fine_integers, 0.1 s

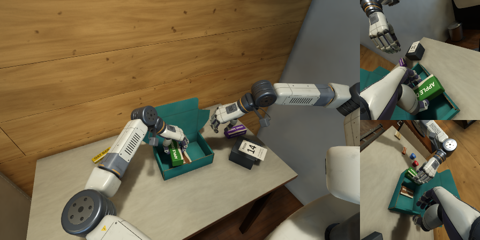R 514 -96 211, 22 -7 -97, 37 93 1, 25, tips 15 27 124, 21 67 125, 4 67 125, -13 68 122, -27 69 110. L 549 102 140, 0 0 -100, 22 98 0, 43, tips 15 -17 124, 21 -75 125, 4 -75 125, -12 -75 121, -28 -71 109. Base. Camera 100 296 743, 68 -32 -66, -43 -90 0
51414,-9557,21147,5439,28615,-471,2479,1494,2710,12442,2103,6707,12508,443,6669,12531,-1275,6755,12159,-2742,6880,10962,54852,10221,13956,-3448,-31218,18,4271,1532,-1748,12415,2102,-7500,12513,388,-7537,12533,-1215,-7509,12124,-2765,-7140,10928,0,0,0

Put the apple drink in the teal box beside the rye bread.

51396,-9566,21145,5438,28614,-471,2479,1543,2689,12369,2100,6703,12509,440,6675,12528,-1275,6690,12155,-2746,6897,10963,58045,10458,13356,-1399,-31378,19,2811,1556,-2658,12268,2094,-7022,12447,393,-7292,12486,-1270,-7335,12109,-2756,-7125,10927,0,23,0
